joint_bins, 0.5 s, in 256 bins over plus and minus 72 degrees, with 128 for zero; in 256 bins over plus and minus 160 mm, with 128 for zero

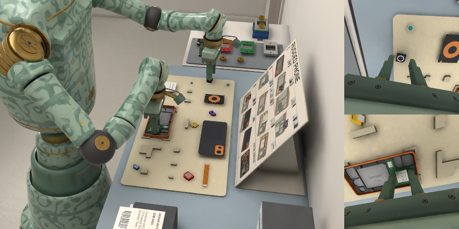R joints 54 25 -63 114 109 -140 -52, 388 -88 25, 0 0 -100, 0 -100 0, 30. L joints 56 27 -41 85 103 -139 -103, 538 227 41, 0 0 -100, -19 -98 0, 35. Torso joints 329. Base. Camera 612 -1141 924, -12 77 -62, 99 16 0

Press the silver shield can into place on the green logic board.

130 128 127 128 130 128 129 6 128 128 128 128 128 128 128 81 128 128 128 128
